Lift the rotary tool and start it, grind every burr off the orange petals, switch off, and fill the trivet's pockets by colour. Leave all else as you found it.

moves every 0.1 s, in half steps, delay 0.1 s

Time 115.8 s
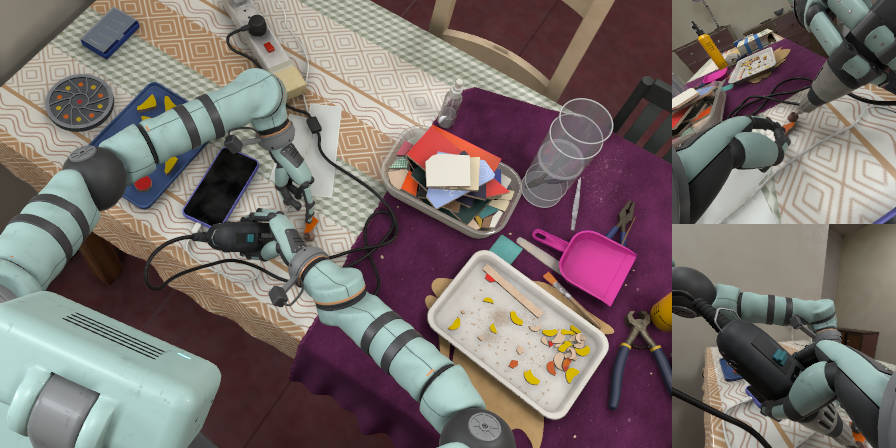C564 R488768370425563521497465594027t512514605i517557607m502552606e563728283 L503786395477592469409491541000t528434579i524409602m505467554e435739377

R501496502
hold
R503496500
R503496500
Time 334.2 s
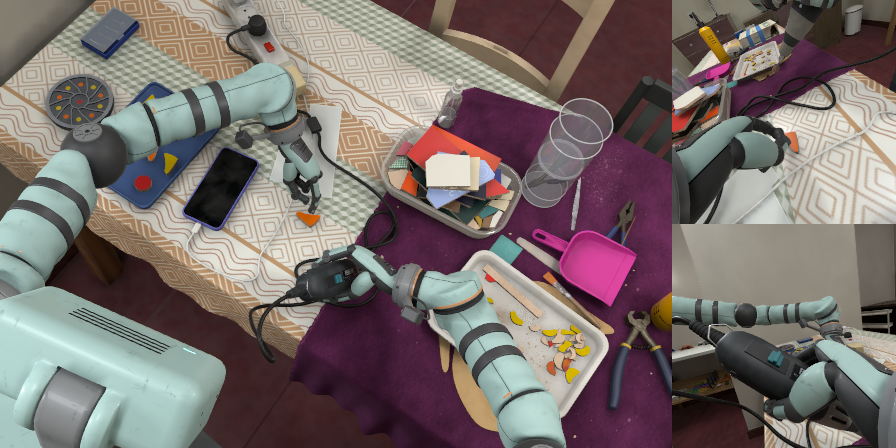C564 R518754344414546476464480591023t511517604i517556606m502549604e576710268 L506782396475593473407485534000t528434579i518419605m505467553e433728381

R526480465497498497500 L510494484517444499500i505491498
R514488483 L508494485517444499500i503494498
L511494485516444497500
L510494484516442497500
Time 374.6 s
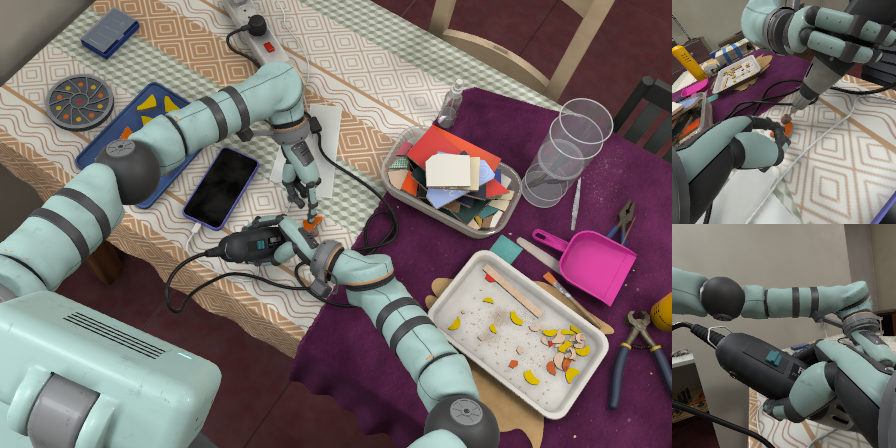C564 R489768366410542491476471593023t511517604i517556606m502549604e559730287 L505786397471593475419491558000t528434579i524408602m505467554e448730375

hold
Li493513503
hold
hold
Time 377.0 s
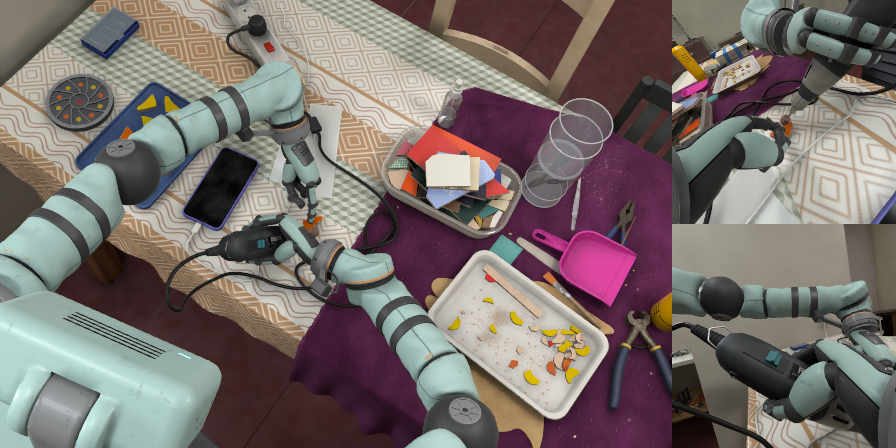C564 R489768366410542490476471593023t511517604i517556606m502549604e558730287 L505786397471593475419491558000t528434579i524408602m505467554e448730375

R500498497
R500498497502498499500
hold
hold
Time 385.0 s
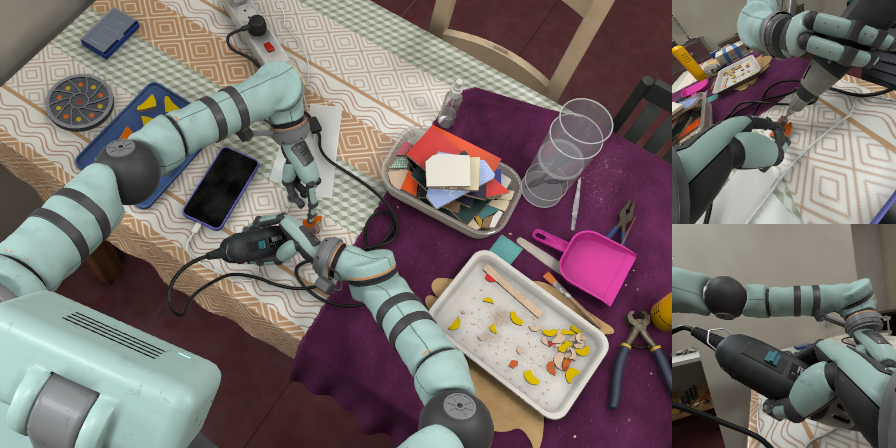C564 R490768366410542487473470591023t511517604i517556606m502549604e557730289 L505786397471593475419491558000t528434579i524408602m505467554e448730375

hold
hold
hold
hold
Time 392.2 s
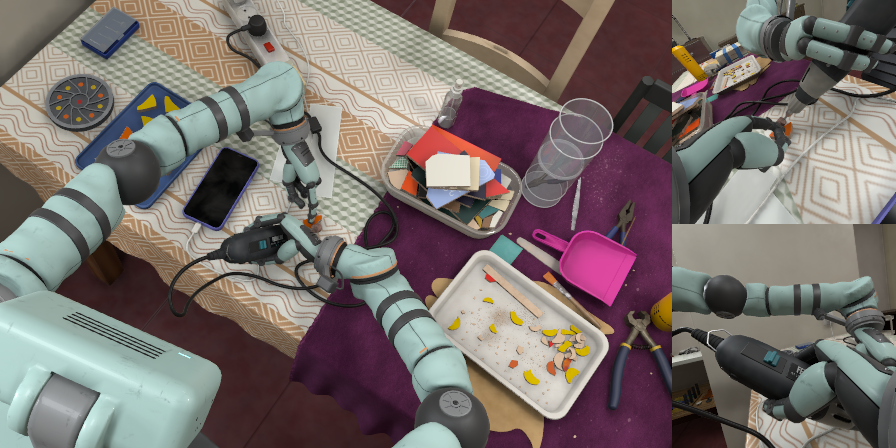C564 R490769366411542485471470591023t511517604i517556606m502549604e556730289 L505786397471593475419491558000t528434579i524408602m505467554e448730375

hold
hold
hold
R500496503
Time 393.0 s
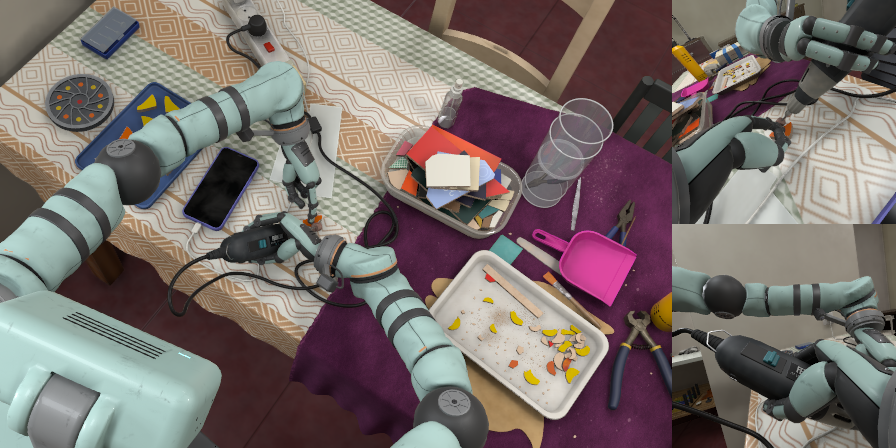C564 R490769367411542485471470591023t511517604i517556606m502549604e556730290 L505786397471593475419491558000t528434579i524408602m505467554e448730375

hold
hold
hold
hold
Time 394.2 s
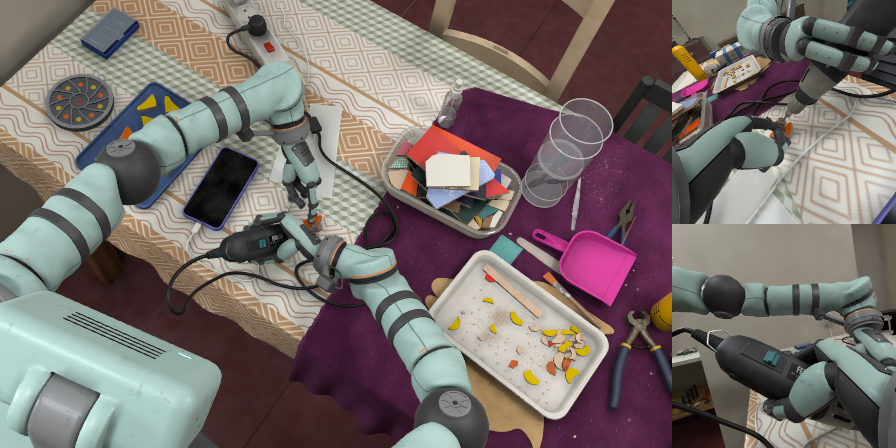C564 R490769367410542486472470591023t511517604i517556606m502549604e556730289 L505786397471593475419491558000t528434579i524408602m505467554e448730375

hold
hold
hold
R501496502
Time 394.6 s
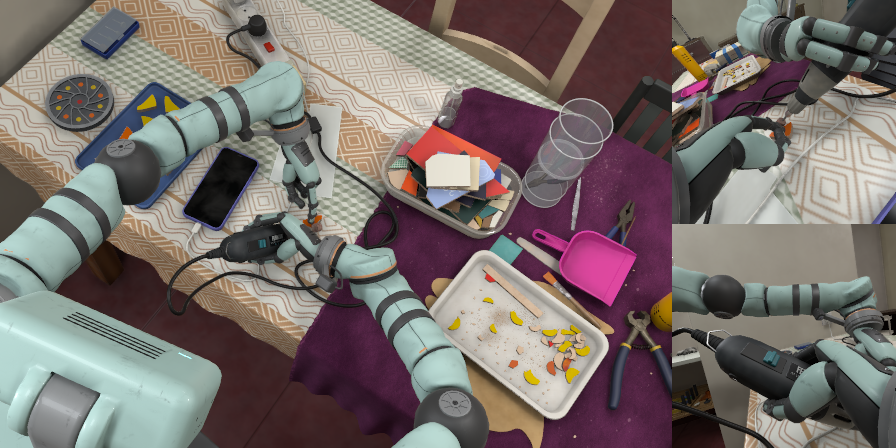C564 R490769367410542486472470591023t511517604i517556606m502549604e556730289 L505786397471593475419491558000t528434579i524408602m505467554e448730375

hold
hold
R498498501
hold
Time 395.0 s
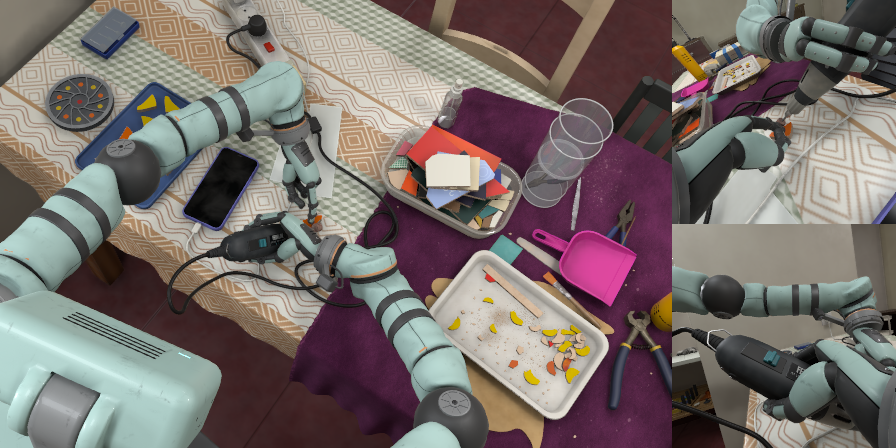C564 R490769367410542486472470591023t511517604i517556606m502549604e556730290 L505786397471593475419491558000t528434579i524408602m505467554e448730375

hold
R500496500500502500500
hold
hold
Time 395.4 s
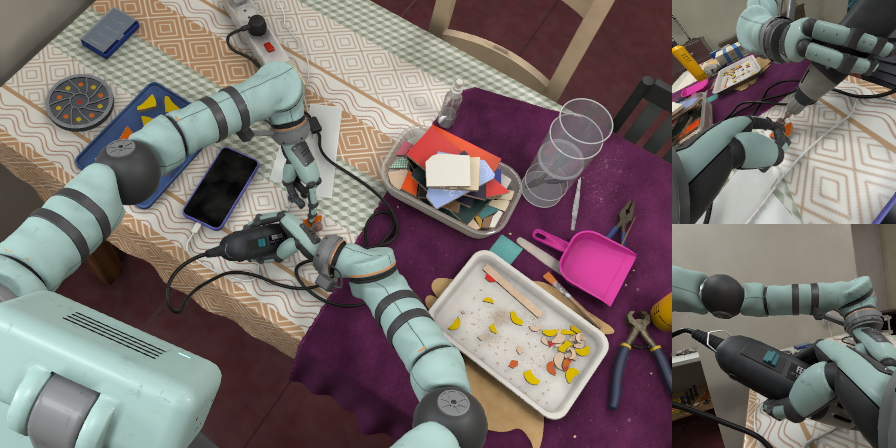C564 R490769368410542487473470592023t511517604i517556606m502549604e556730289 L505786397471593475419491558000t528434579i524408602m505467554e448730375

hold
hold
hold
hold
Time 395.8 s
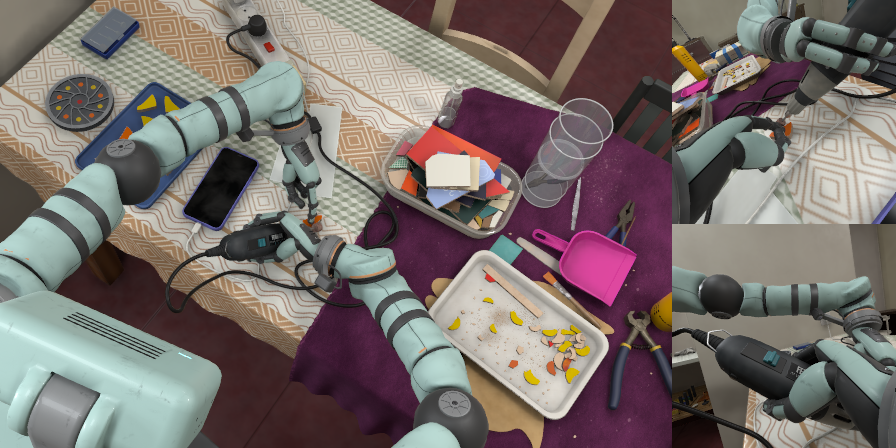C564 R490769368410542487473470592023t511517604i517556606m502549604e556730289 L505786397471593475419491558000t528434579i524408602m505467554e448730375

hold
R500496503
hold
hold
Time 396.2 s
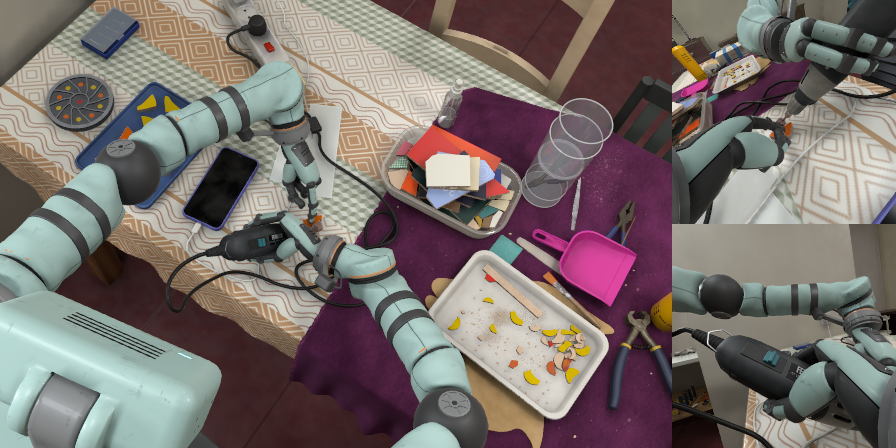C564 R490769368410542487473470592023t511517604i517556606m502549604e555730290 L505786397471593475419491558000t528434579i524408602m505467554e448730375

Li493512503
R500498500502502499500
hold
R500496500
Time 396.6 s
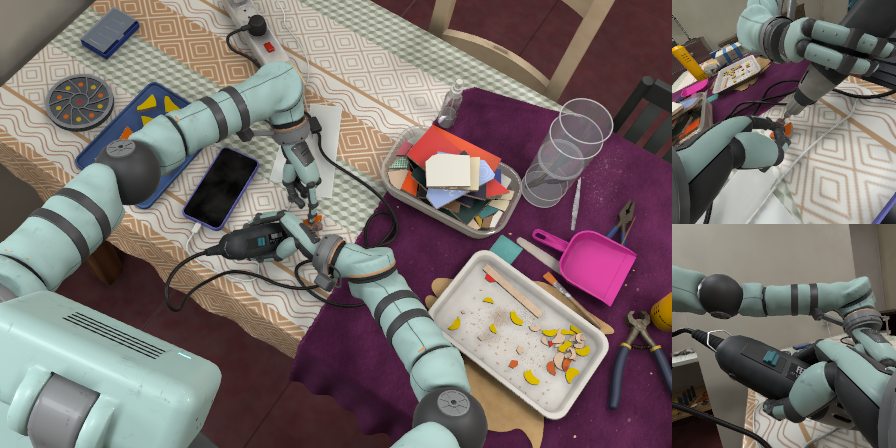C564 R490769368410542488474470592023t511517604i517556606m502549604e556731289 L505786397471593475419491558000t528434579i524408602m505467554e448730375

hold
hold
hold
hold
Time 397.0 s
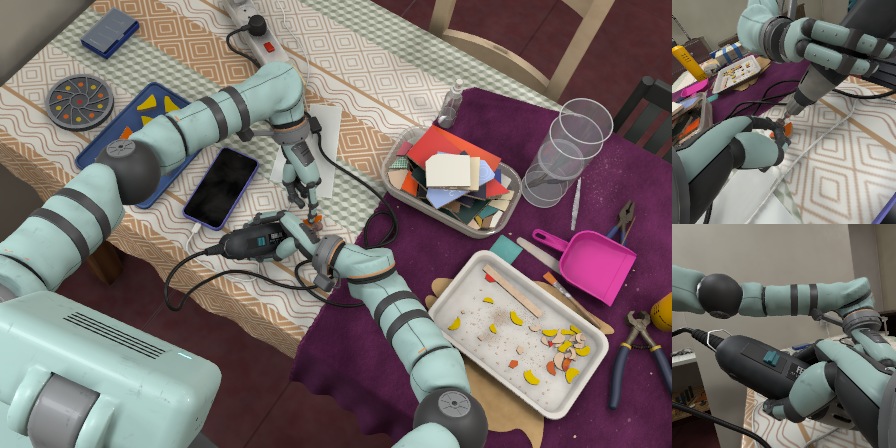C564 R490769368410542489474470592023t511517604i517556606m502549604e556731289 L505786397471593475419491558000t528434579i524408602m505467554e448730375

hold
hold
hold
hold
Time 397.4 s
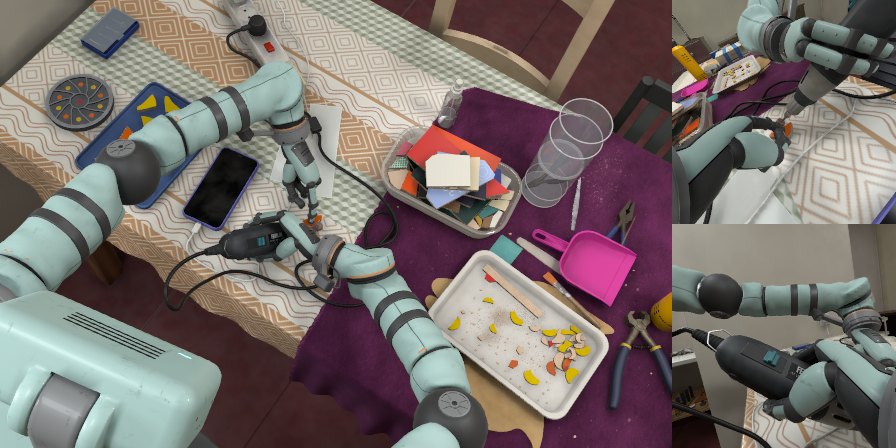C564 R490769368410542489474470592023t511517604i517556606m502549604e556731289 L505786397471593475419491558000t528434579i524408602m505467554e448730375

R498496501500502500500
hold
hold
R501498502
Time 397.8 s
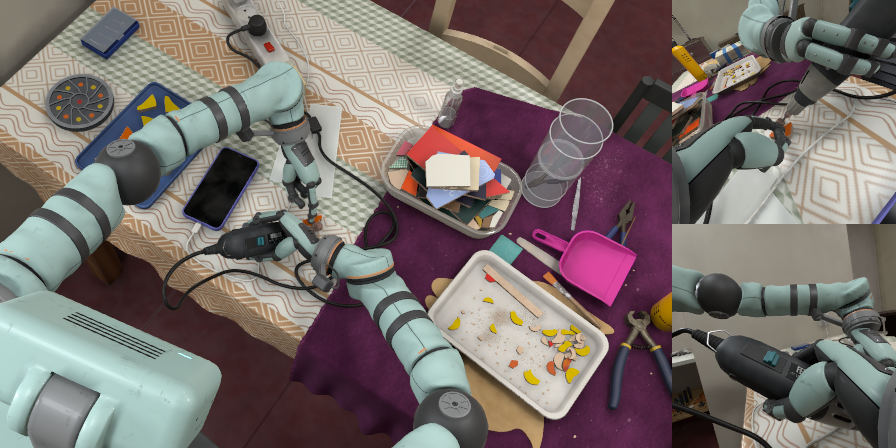C564 R489769368410542489475470592023t511517604i517556606m502549604e556731289 L505786397471593475419491558000t528434579i524408602m505467554e448730375

hold
hold
R500496500
hold
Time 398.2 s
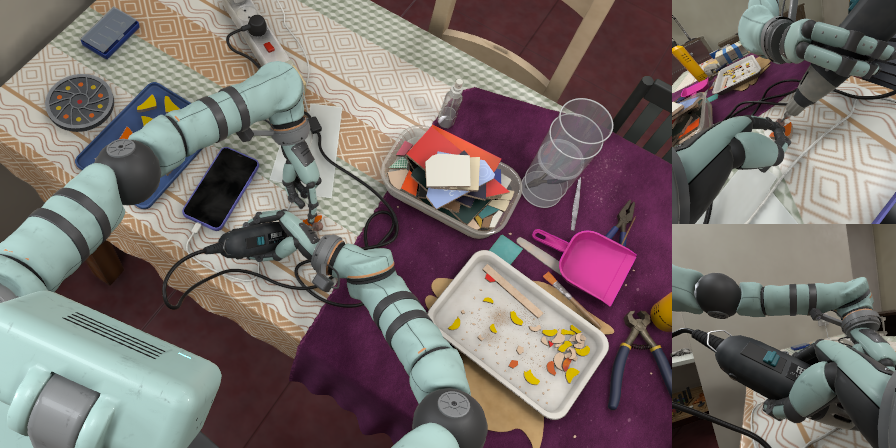C564 R490769369410542489475470592023t511517604i517556606m502549604e555731289 L505786397471593475419491558000t528434579i524408602m505467554e448730375

R500496500499500498500
hold
R500496500500500500500
hold
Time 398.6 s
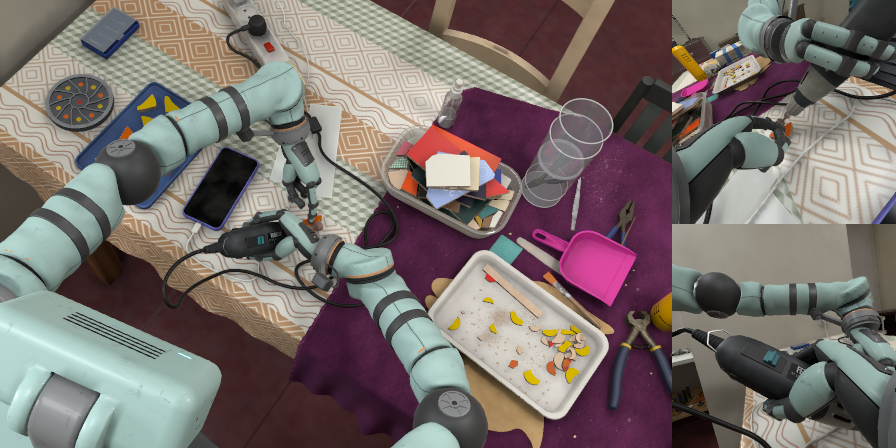C564 R489769369410543489475470592023t511517604i517556606m502549604e556731289 L505786397471593475419491558000t528434579i524408602m505467554e448730375

R498496501500502500500
hold
hold
R501498502
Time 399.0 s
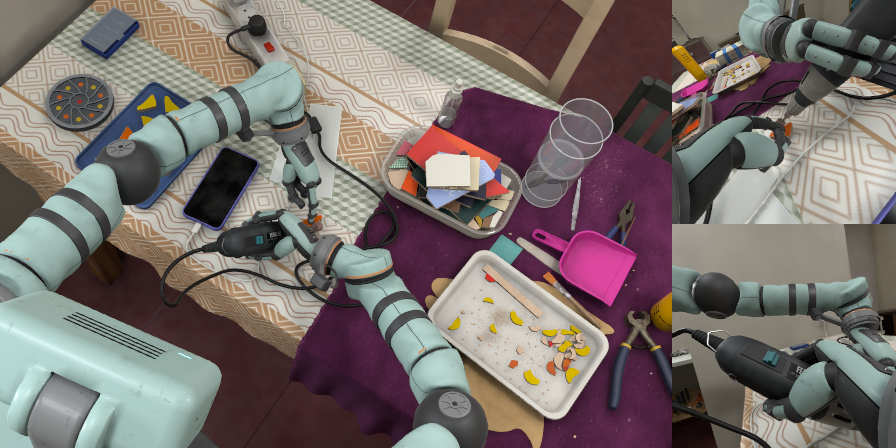C564 R489769369410542490476470593023t511517604i517556606m502549604e556731289 L505786397471593475419491558000t528434579i524408602m505467554e448730375

hold
hold
R500496500
hold
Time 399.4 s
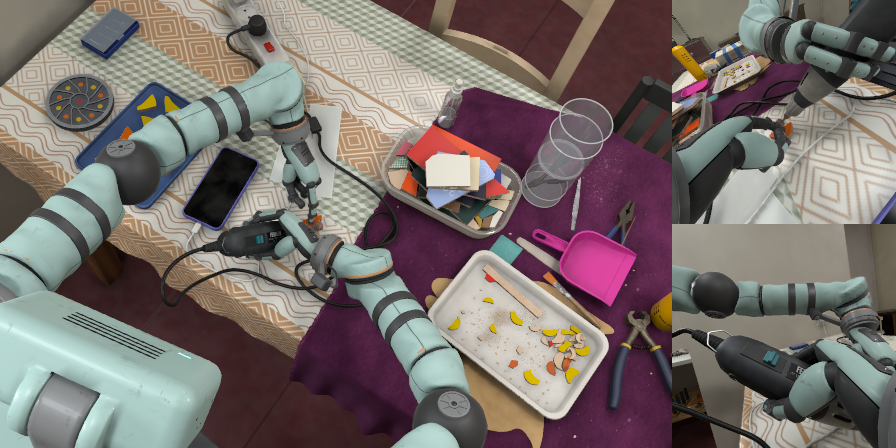C564 R489770369410542491476470593023t511517604i517556606m502549604e555731289 L505786397471593475419491558000t528434579i524408602m505467554e448730375

hold
hold
R500496500500502500500
hold
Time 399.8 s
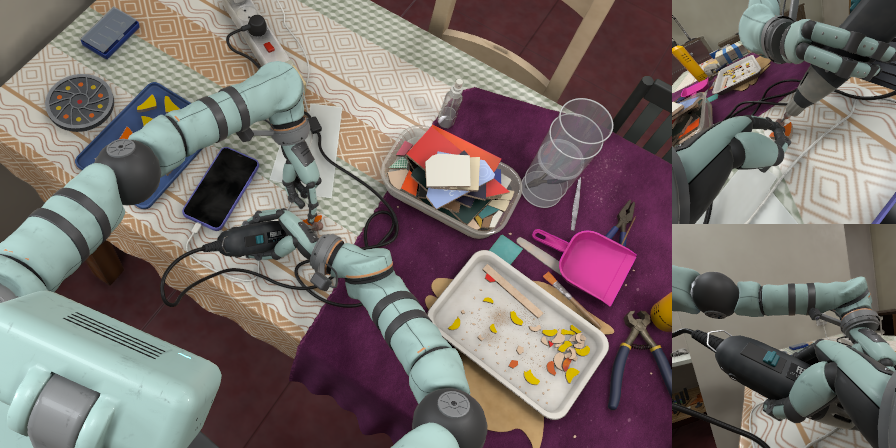C564 R489769369410542491477470593023t511517604i517556606m502549604e556731289 L505786397471593475419491558000t528434579i524408602m505467554e448730375

hold
R501496502
Li494512504
hold
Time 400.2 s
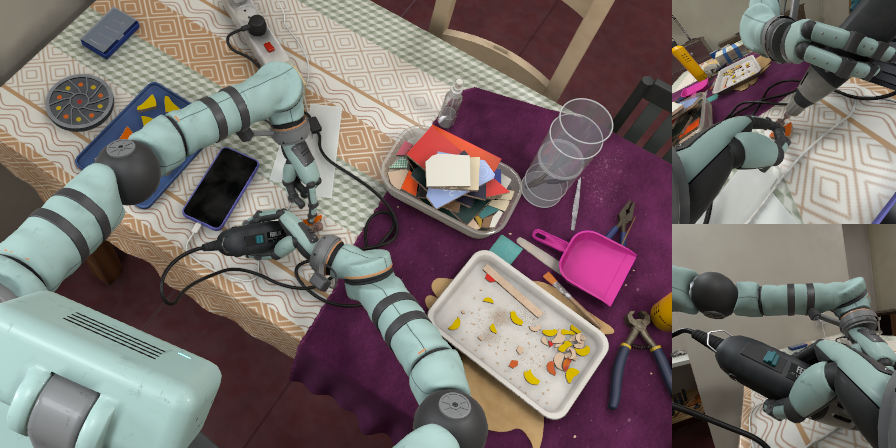C564 R489769369410542491477470593023t511517604i517556606m502549604e556731289 L505786397471593475419491558000t528434579i524408602m505467554e448730375

R500498500
Li494511503
R500496500 Li494512503
hold
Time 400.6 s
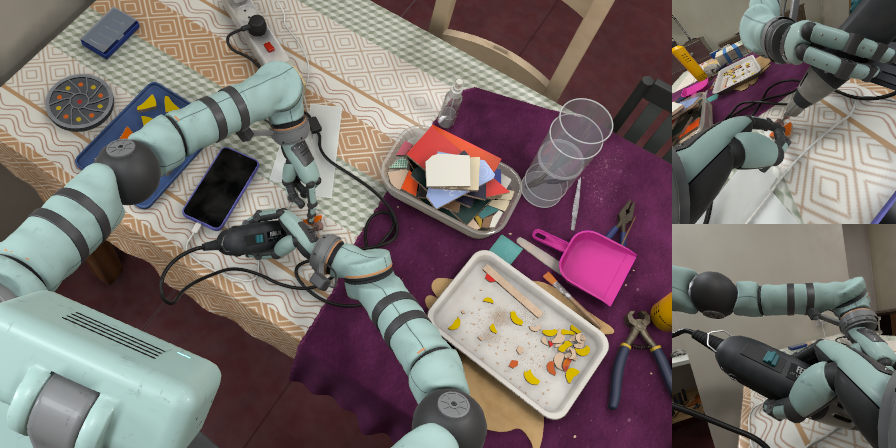C564 R489770370410542491477470593023t511517604i517556606m502549604e555731289 L505786397471593475419491558000t528434579i524408602m505467554e448730375

Li494511503
hold
hold
hold
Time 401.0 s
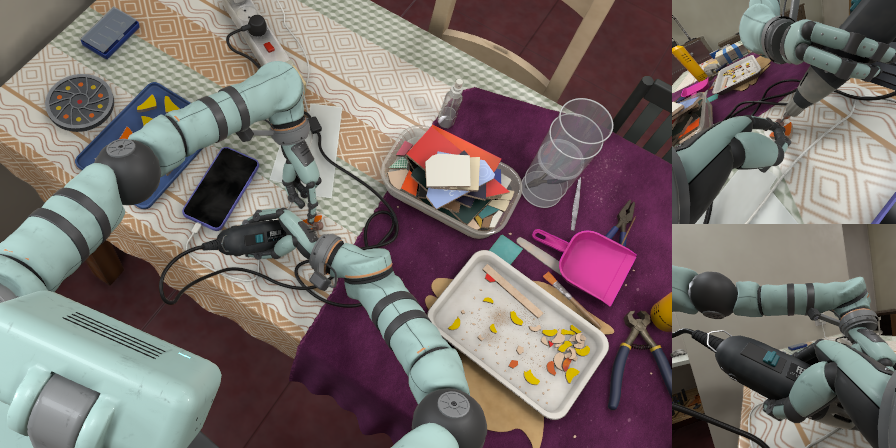C564 R489769370410542491477470593023t511517604i517556606m502549604e555731289 L505786397471593475419491558000t528434579i524408602m505467554e448730375

hold
hold
hold
hold
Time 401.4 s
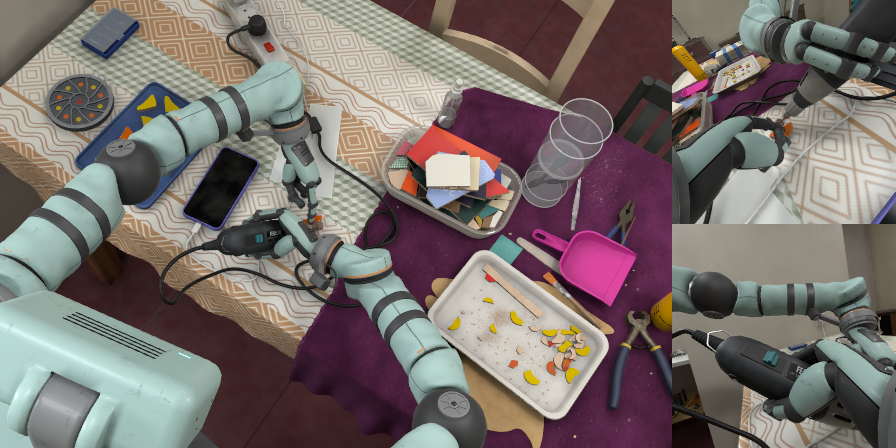C564 R489770370410542491477470593023t511517604i517556606m502549604e555731289 L505786397471593475419491558000t528434579i524408602m505467554e448730375

R500496500 Li493511502
hold
R500496500500502500500
R500498500 Li493512503
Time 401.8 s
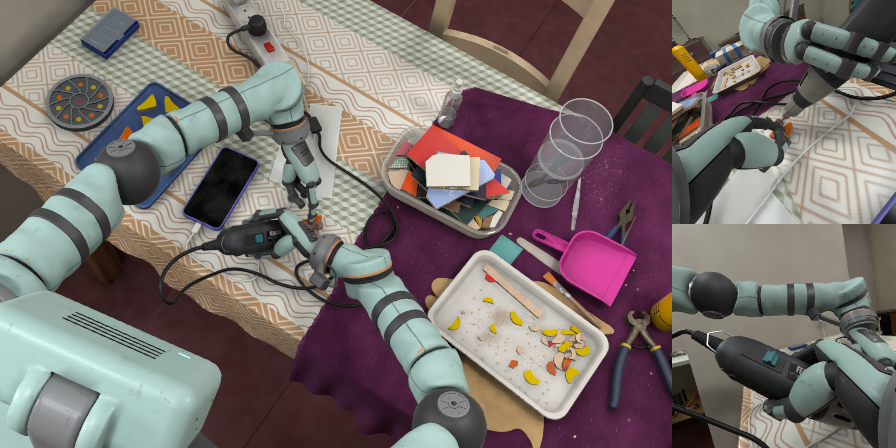C564 R489769370410542492478470593023t511517604i517556606m502549604e556731289 L505786397471592475419491558000t528434579i524407601m505467554e448730375

R501498502
hold
hold
hold
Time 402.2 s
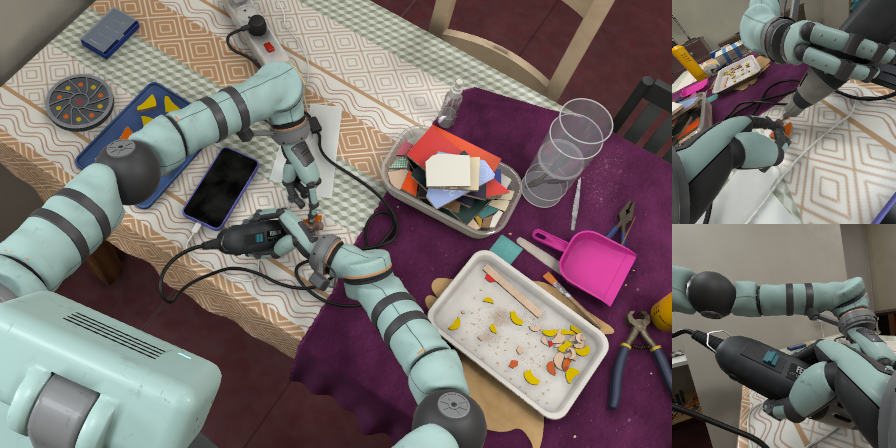C564 R489770370410542492478470593023t511517604i517556606m502549604e555731289 L505786397471592475419491558000t528434579i524408601m505467554e448730375

R498496501
Li493512504
hold
Li493514504
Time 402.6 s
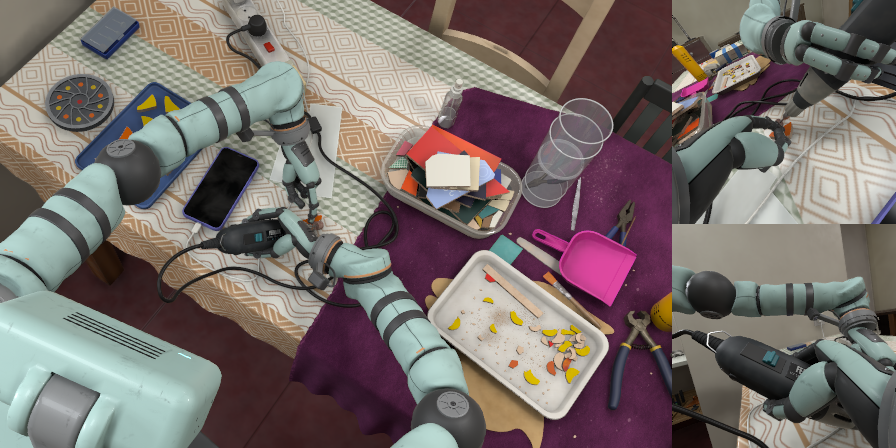C564 R489770370410542492478470593023t511517604i517556606m502549604e555731289 L505786397471593475419491558000t528434579i524407602m505467554e448730375

Li493513504
R500496500502502499500
hold
R500498500500500500500
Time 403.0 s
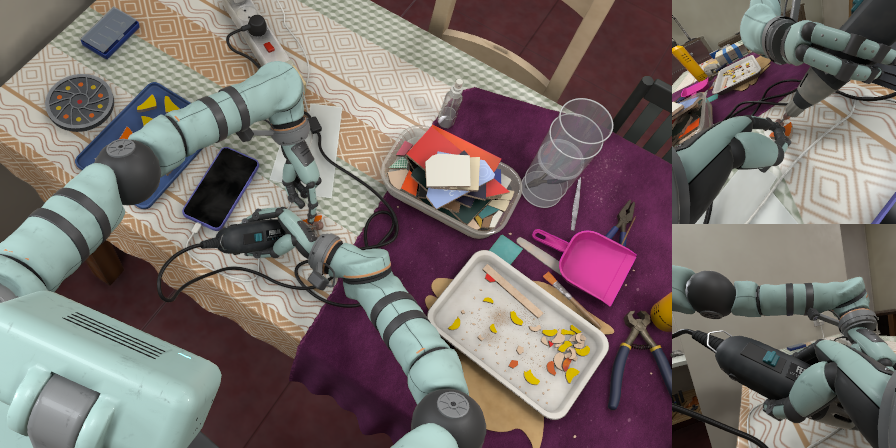C564 R489770370410543494479470593023t511517604i517556606m502549604e555732289 L505786397471593475419491558000t528434579i524408602m505467554e448730375

hold
R501496502 Li494512503
hold
hold
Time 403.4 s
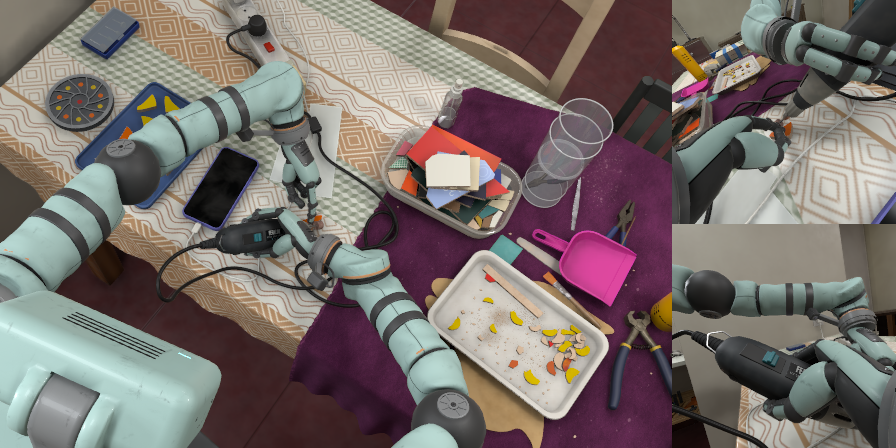C564 R489770370410542493479470593023t511517604i517556606m502549604e555732289 L505786397471593475419491558000t528434579i524408602m505467554e448730375

hold
hold
R500498500
R500498500500502500500
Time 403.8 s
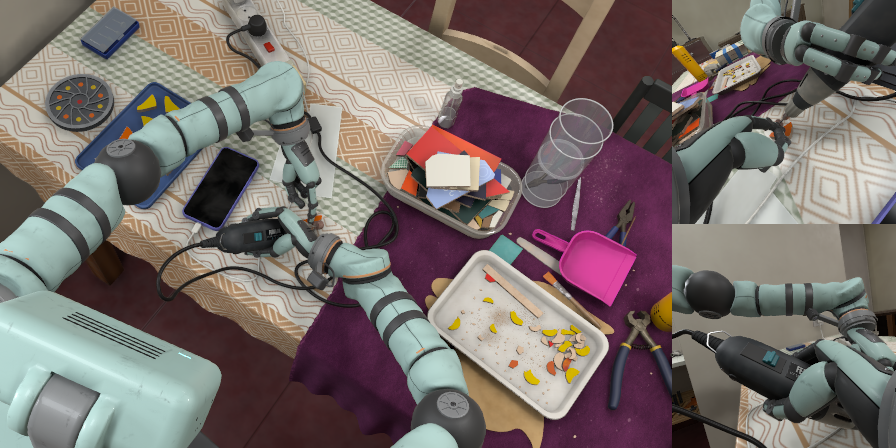C564 R489770371410542493479470593023t511517604i517556606m502549604e555732289 L505786397471593475419491558000t528434579i524408602m505467554e448730375

R500496500
hold
hold
hold
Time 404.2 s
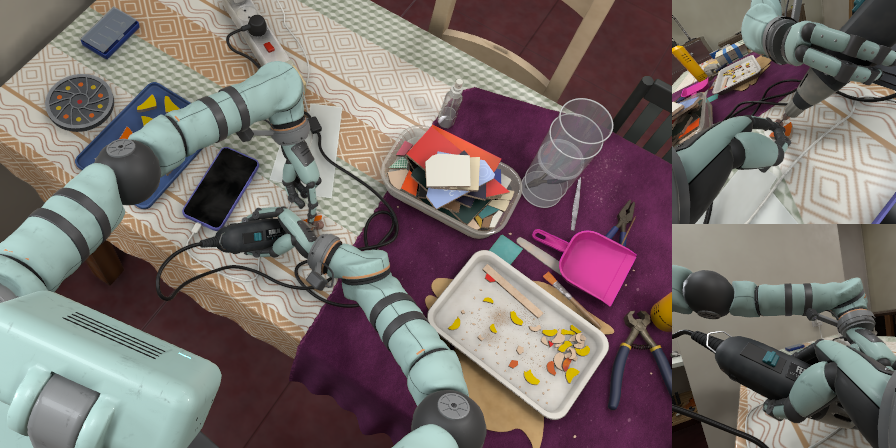C564 R489770371409542494480470593023t511517604i517556606m502549604e555732289 L505786397471593475419491558000t528434579i524408602m505467554e448730375

hold
Li493512502
R500498500
hold
